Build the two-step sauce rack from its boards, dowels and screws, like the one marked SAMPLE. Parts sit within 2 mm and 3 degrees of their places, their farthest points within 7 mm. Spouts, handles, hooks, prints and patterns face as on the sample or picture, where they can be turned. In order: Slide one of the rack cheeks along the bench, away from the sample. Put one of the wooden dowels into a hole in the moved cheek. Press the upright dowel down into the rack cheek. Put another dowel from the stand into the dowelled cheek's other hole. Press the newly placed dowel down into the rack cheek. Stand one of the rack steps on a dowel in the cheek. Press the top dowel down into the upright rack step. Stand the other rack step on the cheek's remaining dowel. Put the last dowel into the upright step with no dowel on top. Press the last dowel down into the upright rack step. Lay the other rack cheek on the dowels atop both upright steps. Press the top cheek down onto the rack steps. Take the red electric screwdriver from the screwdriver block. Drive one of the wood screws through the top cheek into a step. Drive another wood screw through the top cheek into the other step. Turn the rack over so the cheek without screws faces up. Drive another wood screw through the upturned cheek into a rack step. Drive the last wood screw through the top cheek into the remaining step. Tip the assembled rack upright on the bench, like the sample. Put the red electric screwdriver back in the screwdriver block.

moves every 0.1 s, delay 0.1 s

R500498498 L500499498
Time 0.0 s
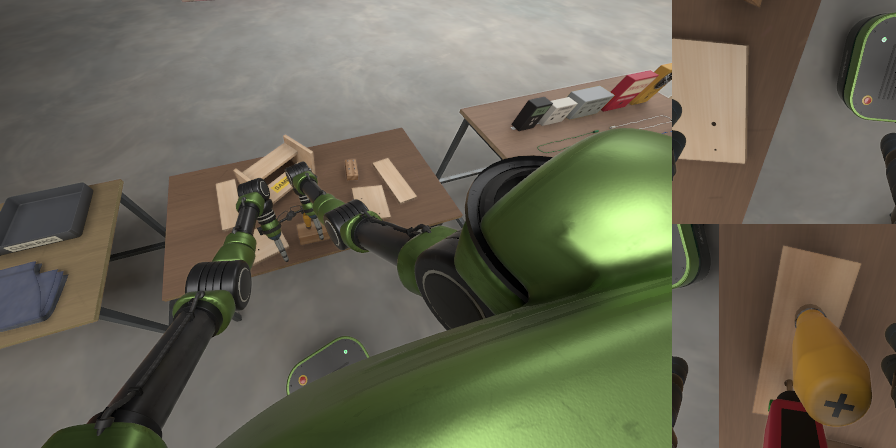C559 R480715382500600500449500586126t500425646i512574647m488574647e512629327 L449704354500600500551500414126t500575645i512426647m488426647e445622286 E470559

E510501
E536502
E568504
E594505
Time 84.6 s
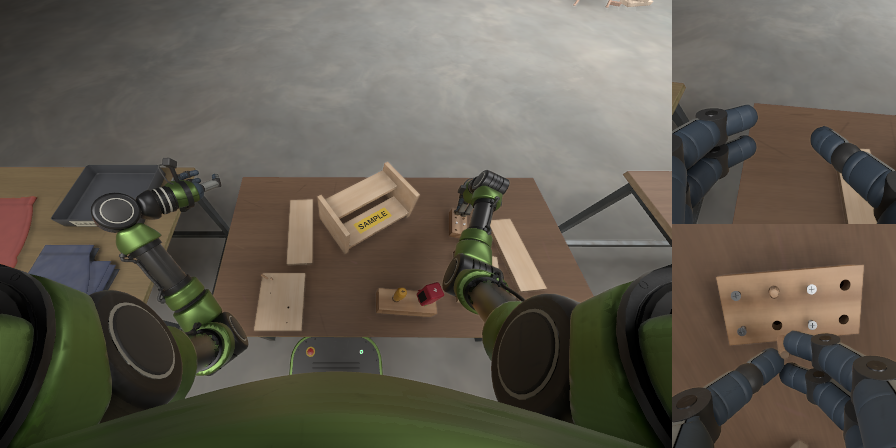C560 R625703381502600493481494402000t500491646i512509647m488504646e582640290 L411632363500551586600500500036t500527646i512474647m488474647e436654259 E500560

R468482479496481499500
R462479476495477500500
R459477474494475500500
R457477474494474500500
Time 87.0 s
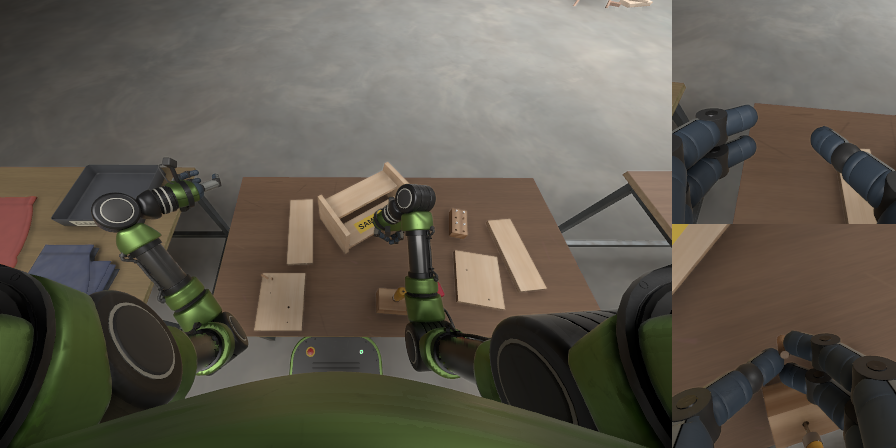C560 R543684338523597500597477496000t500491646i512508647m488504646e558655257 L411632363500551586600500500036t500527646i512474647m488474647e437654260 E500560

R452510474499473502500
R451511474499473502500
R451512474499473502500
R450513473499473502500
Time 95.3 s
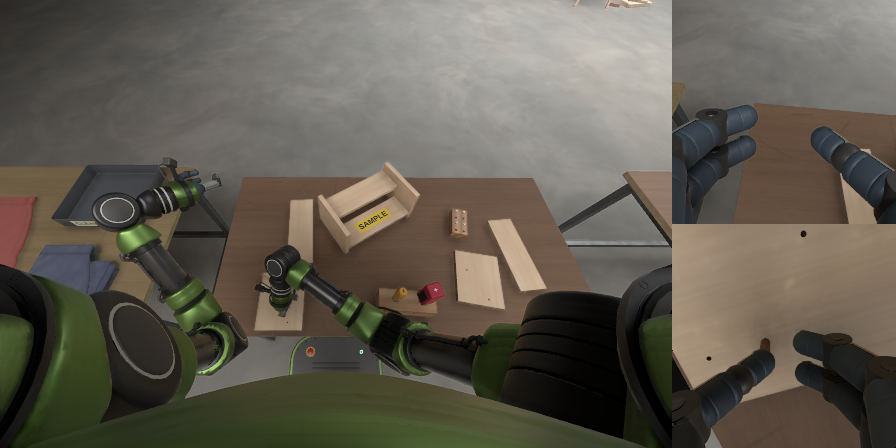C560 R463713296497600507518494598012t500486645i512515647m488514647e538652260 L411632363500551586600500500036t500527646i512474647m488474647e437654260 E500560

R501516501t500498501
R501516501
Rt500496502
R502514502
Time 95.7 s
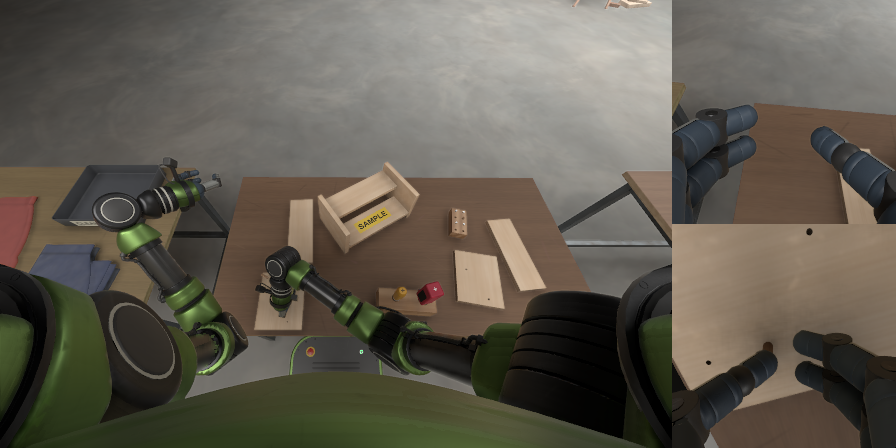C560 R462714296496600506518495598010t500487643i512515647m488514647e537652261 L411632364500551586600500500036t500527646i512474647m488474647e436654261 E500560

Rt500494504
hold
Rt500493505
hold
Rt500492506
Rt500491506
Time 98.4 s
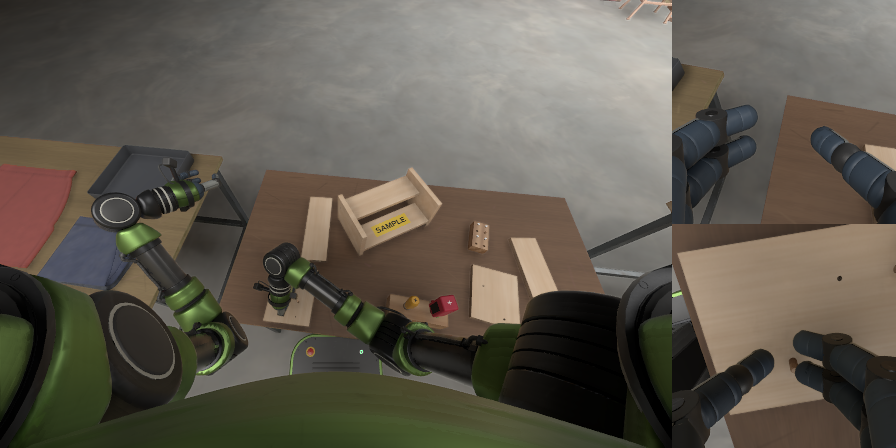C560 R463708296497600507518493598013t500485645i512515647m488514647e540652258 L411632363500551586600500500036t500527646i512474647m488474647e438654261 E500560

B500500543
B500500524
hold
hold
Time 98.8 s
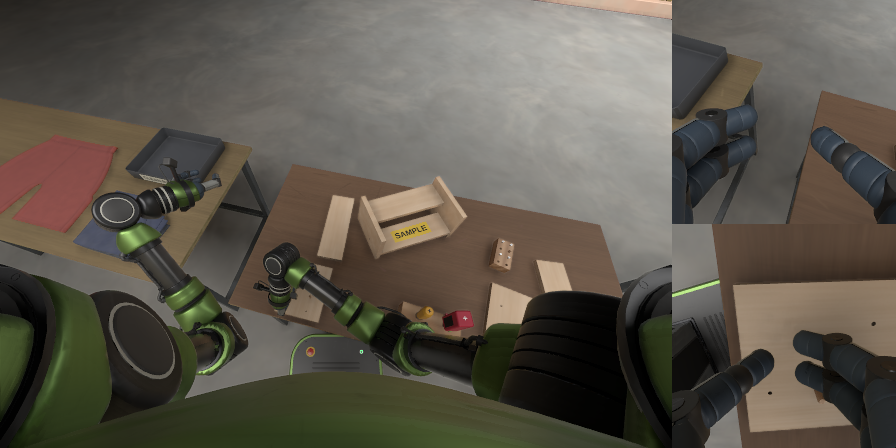C560 R463708296497600507518493598013t500485645i512515647m488514647e539652259 L412632363501551586600500500036t500527646i512474647m488474647e437654260 E500560

hold
hold
hold
Lt500503501i500497501m500497501
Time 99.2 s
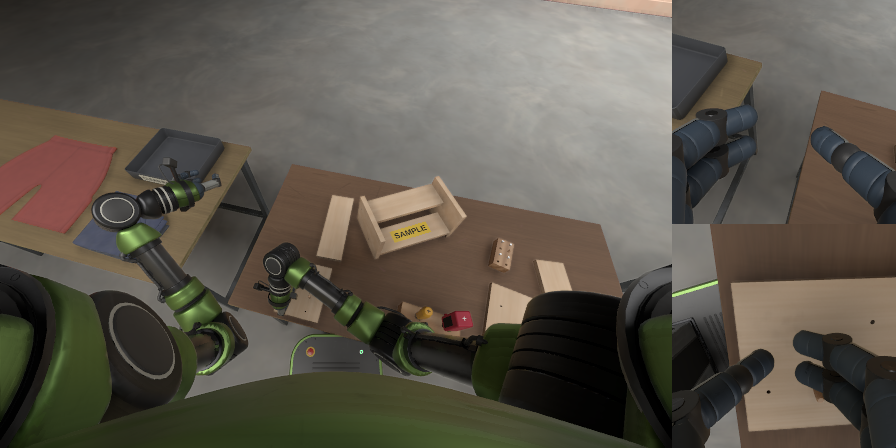C560 R463708296497600507518493598013t500485645i512515647m488514647e539652259 L411632363500551586600500500036t500527646i512474647m488474647e437654260 E500560

Lt500513503i500486503m500486503
Lt500530504i500472504m500474503
Lt500539501i500460500m500462500
Lt500534496i500469497m500465496
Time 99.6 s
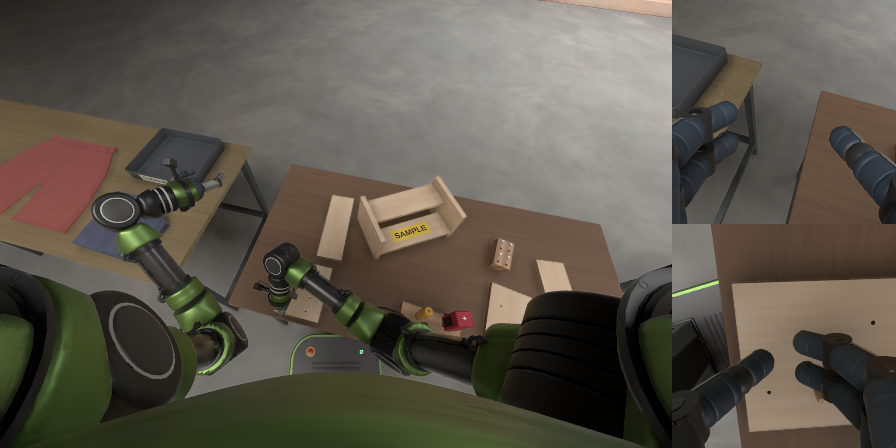C560 R463708296497600507518493598013t500485645i512515647m488514647e539652259 L411632363500551586600500500089t500554650i512447651m488449651e437654260 E500560

Li500481496m500477496
Lt500509497i500490497
Lt500504499
hold
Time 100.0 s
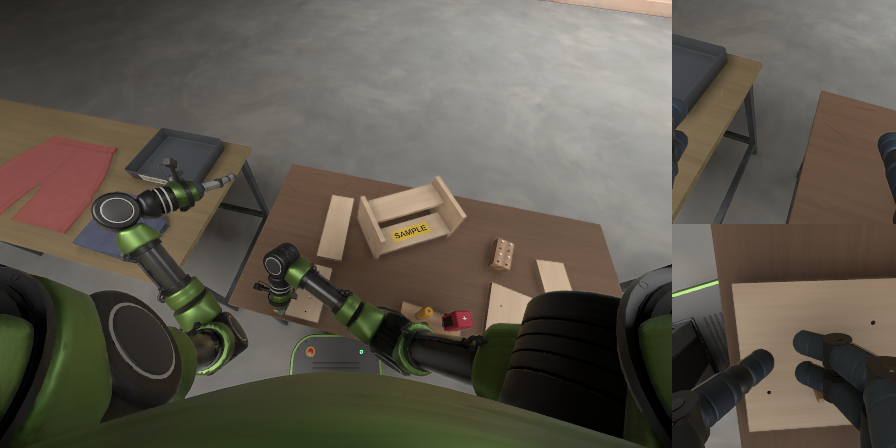C560 R463708296497600507518493598013t500485645i512515647m488514647e539652259 L411632363500551586600500500126t500575646i512427647m488426647e437654260 E500560

R504498500500501501500t500492500i500508500m500508500 L503500498t500491500i500508500m500508500
R508495502500502502500t500483500i500516500m500517500 L504503498499499500500t500488500i500512500m500512500
R517490506500505504500t500476500i500523500m500524500 L508509496496499499500t500489499i500511499m500511499
R529483510501509507500t500474500i500527500m500527500 L513517493493498499500t500490499i500510499m500510499
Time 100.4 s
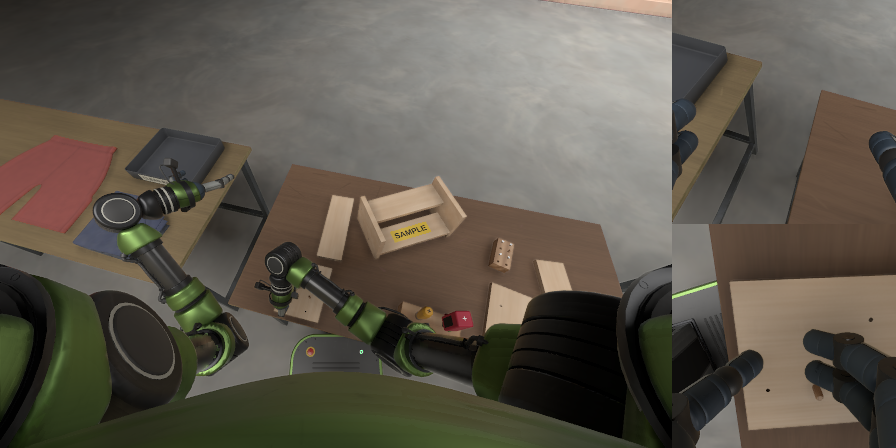C560 R466706297495600507521494598050t500465646i512532647m488533647e541653259 L413634363500553585600499500107t500563645i512439647m488439647e438654259 E500560

R541476515501514509500t500473500i500528500m500527500 L518525490491497498500t500489500i500511500m500511500
R551470519502517511500t500473499i500528499m500528499 L521531488489495498500t500487500i500512500m500512500
R557466521503519513500t500479499i500522499m500522499 L524535487487495497500t500487500i500512500m500512500
R560465522504520513500i500513499m500513499 L524537486486494497500t500488495i500512495m500512496
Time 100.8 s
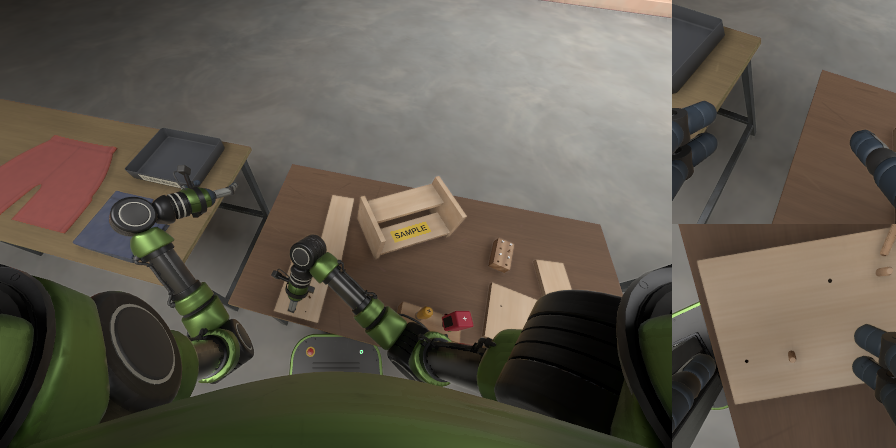C560 R478699302485598510536496593107t500437646i512562647m488562647e552655252 L418643360498562579600497505081t500550645i512452647m488451647e442655254 E500560

R560464522504521513500t500495500 L525538486485495497500t500488490i500512490m500512491
R560464523505521513500 L525539486485495497500t500487485i500513485m500513485
R560464523506521512500 L525539486486495497500t500488489i500511489m500511488
R560464523507520512500 L525539486486494497500t500489494i500510494m500510493
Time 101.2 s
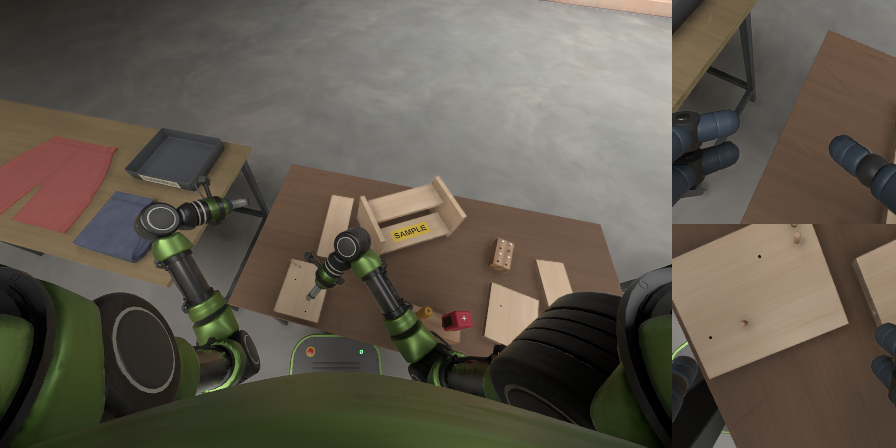C560 R499686311473594521559499581117t500432645i512567647m488567647e561655241 L426657355496575566599495512045t500532631i512470632m488469632e446655249 E500560

R560464522508520511500 L525539486486494497500t500490498i500510498m500510498
R560464522509520511500 L525539487486494497500t500489499i500512499m500512499
R560464522509520510500 L525539487485495497500t500497499i500502499m500502499
R560464523510520509500 L524539487486495497500t500495498i500503499m500503499
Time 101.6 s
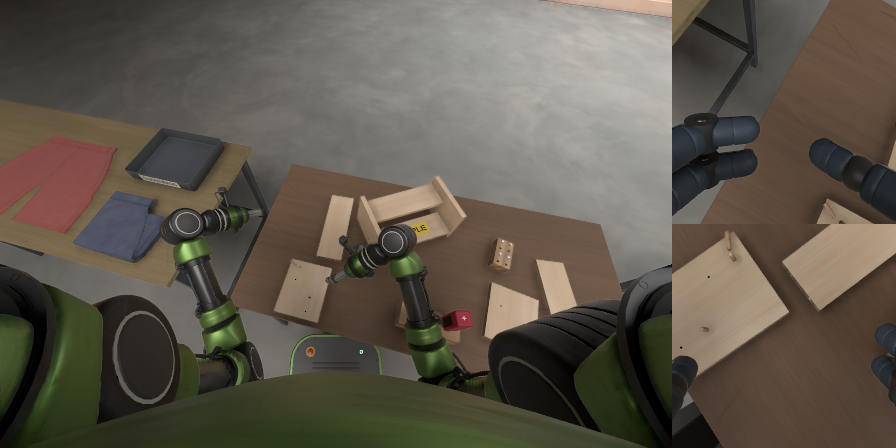C560 R517675319468588535575501566117t500432645i512567647m488567647e561654232 L434669351495584554598494519027t500522630i512479630m488478630e449655244 E500560

R560464523510520509500 L524539486485495497500t500497500i500502500m500502500
R559465523511520508500 L524540486486495497500t500497499i500503499m500503499
R559465523512520507500 L524539486486494497500t500498500i500503500m500503500
R559465522512519506500 L524539487486494497500i500501500m500501500
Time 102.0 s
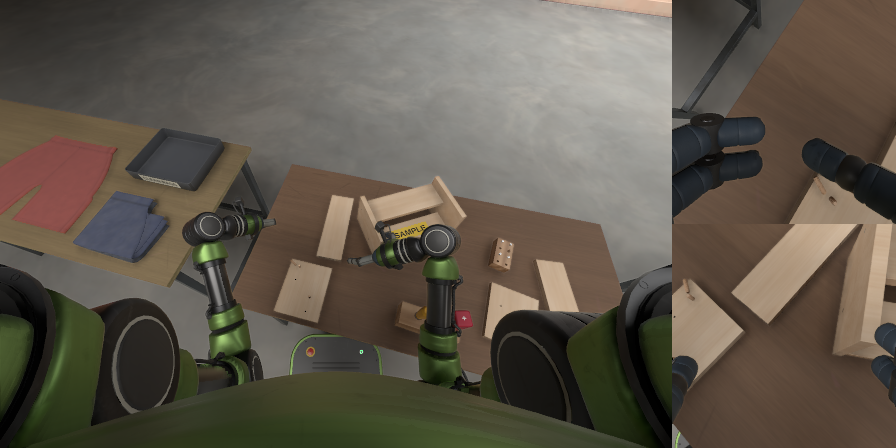C560 R536663327469580552587502549117t500432646i512567647m488567647e557654229 L441682347495592540597495526020t500519629i512482630m488481630e450655241 E500560

R559464522513519506500 L524540487486494497500t500496498i500502499m500502499
R559464522513519505500 L524540487486495497500t500500501i500500501m500500501
R559464523513519504500 L524540486486495497500t500498500i500502500m500502500
R559465523513519503500 L524539487486495497500t500500502i500502501m500502501
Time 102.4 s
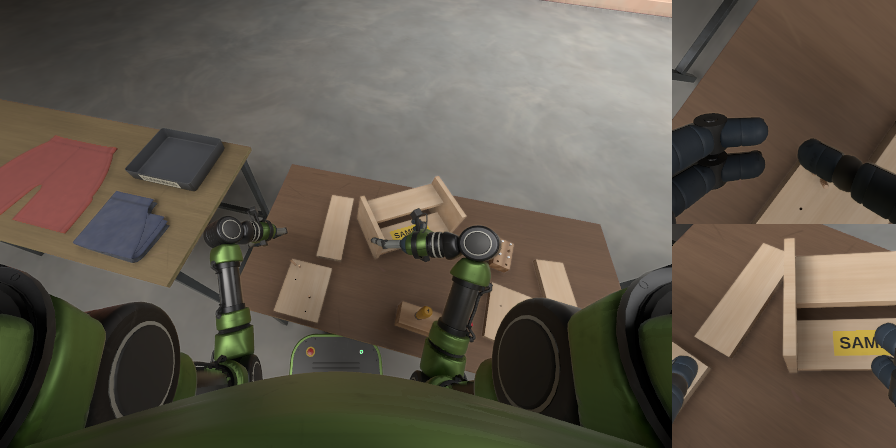C560 R554652335477570567595502531117t500432646i512567647m488567647e553654233 L448695343496597525595496532017t500517629i512483630m488482630e449655239 E500560

R558465522514519503500 L524539487485495497500t500498500i500501500m500501500
R558464522514519502500 L524539487486495497500t500500501i500501500m500501500
R556465521513518501500 L523538487486495497500
R552468520512517500500 L522535487488495497500t500501500
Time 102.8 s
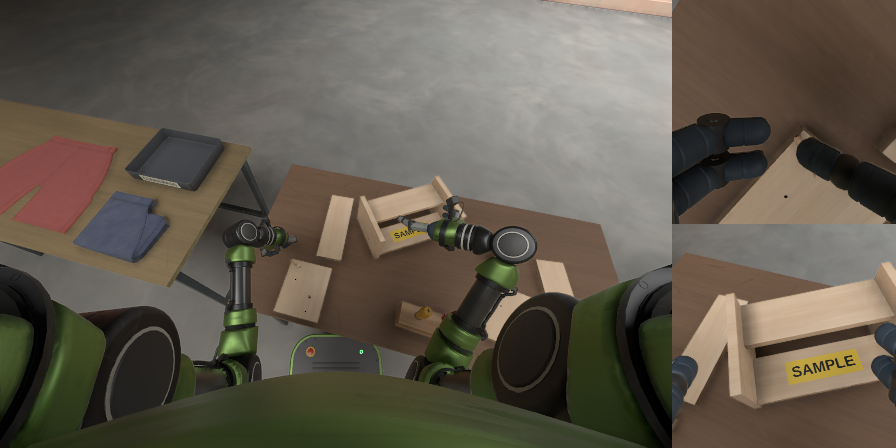C560 R572641342490559580599501512117t500432646i512567647m488567647e555655239 L456708339498600509593499538016t500517630i512484630m488483630e449655241 E500560

R543474516510514500500 L518529490490496497500
R531480512508511499500 L513521492492497498500
R519486507 L508513495
R510492503503504499500
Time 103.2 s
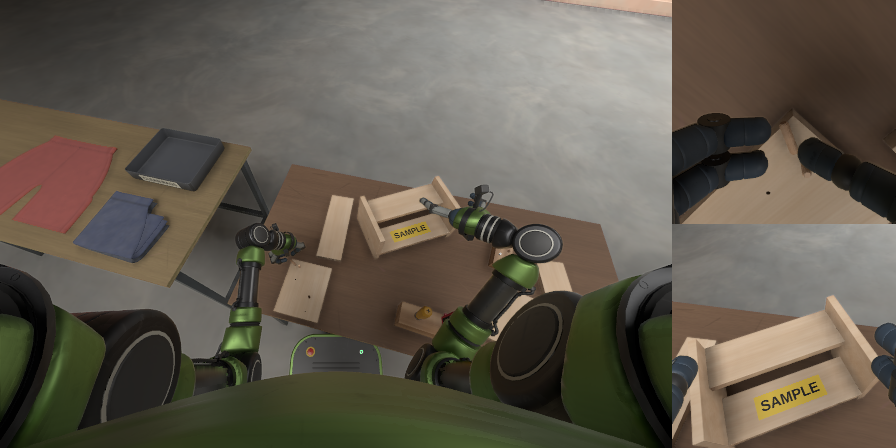C560 R582635346499553585600500501117t500432646i512567647m488567647e557655243 L460714336499600501591500541016t500517629i512484630m488484630e448655242 E500560

L501503498499499499500
hold
hold
hold
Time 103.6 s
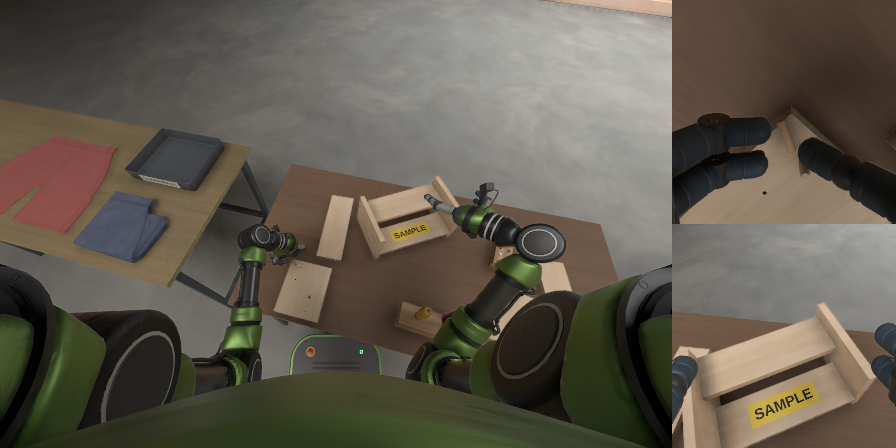C560 R583634347500552585600500500117t500432646i512567647m488567647e557655244 L460715336500600500591500541016t500517629i512484630m488484630e448655242 E500560

hold
hold
R499500499
R498500498
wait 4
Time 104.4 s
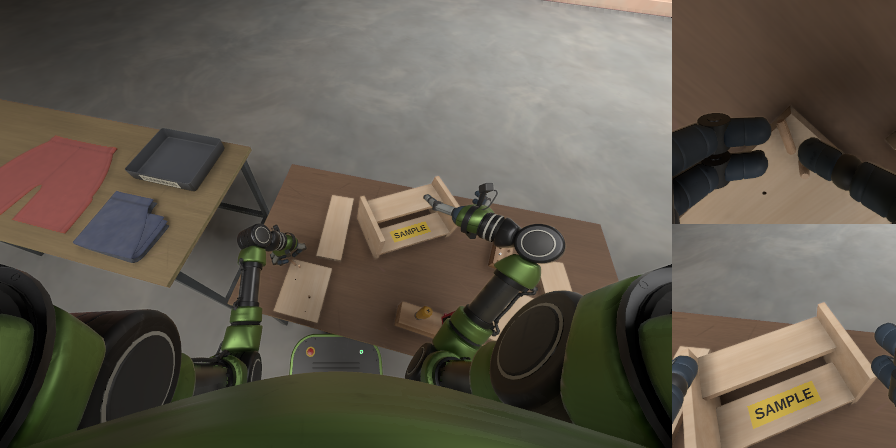C560 R583634347500552585600500500117t500432646i512567647m488567647e557655243 L460715336500600500591500541016t500517629i512484630m488484630e448655242 E500560

L500501499
L500504499500501500500
L500508500
L500512500500502501500
L500515500500502501500
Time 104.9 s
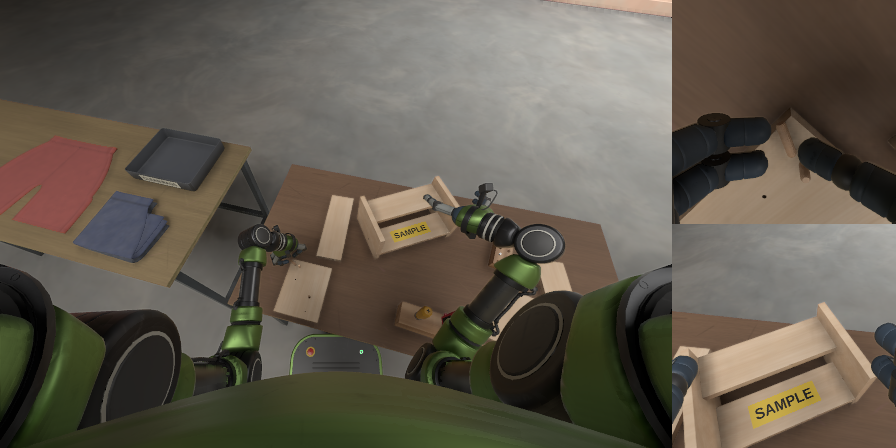C560 R583634347500552585600500500117t500432646i512567647m488567647e557655243 L460717336500600500591500540016t500517629i512484630m488484630e448655243 E500560

L500515500
L499513500500502500500
L499510500
hold
